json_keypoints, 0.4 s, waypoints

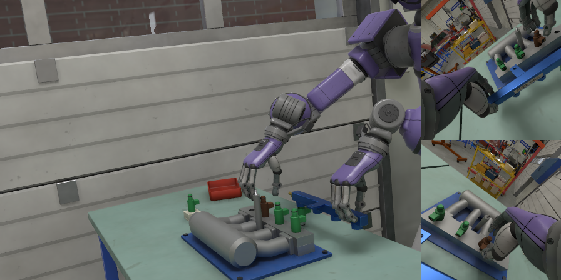R 588 -87 108, -1 0 -100, 100 -5 -1, 41, tips 15 19 124, 21 75 126, 4 75 125, -13 75 122. L 508 127 86, -1 1 -100, -100 6 1, 17, tips 15 -30 124, 21 -62 125, 4 -62 126, -13 -62 122. Camera 1187 887 437, -43 -89 -15, -89 45 -12
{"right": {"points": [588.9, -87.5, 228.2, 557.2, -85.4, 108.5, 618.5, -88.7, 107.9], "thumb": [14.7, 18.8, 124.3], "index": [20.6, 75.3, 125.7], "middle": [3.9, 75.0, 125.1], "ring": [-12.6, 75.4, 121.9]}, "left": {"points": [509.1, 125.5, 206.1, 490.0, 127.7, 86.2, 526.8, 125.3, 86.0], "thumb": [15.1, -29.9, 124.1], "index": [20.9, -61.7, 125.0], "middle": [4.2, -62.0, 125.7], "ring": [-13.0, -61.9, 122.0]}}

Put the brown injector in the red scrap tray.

{"right": {"points": [587.8, -87.5, 200.5, 556.9, -85.7, 80.5, 618.3, -88.9, 80.4], "thumb": [14.6, 19.0, 124.3], "index": [19.9, 75.0, 125.7], "ring": [-12.6, 76.1, 121.8]}, "left": {"points": [509.0, 125.5, 206.6, 497.7, 127.1, 86.7, 519.2, 125.8, 86.6], "thumb": [16.1, -49.2, 117.9], "index": [20.4, -51.7, 121.5], "middle": [4.4, -55.9, 123.6], "ring": [-12.6, -58.1, 120.7]}}
